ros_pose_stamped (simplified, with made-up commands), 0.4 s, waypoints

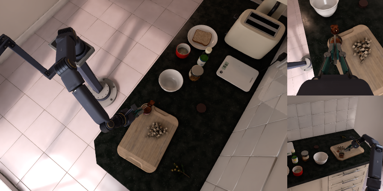R 663 -93 115, 22 71 -67, 96 -29 0, 6. Camera 821 -250 1029, -20 25 -95, 81 58 -2
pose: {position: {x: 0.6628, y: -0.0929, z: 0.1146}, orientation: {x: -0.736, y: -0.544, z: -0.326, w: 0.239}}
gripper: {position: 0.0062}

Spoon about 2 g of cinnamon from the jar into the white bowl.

pose: {position: {x: 0.6733, y: 0.0692, z: 0.1213}, orientation: {x: -0.820, y: -0.385, z: -0.385, w: 0.180}}
gripper: {position: 0.0000}
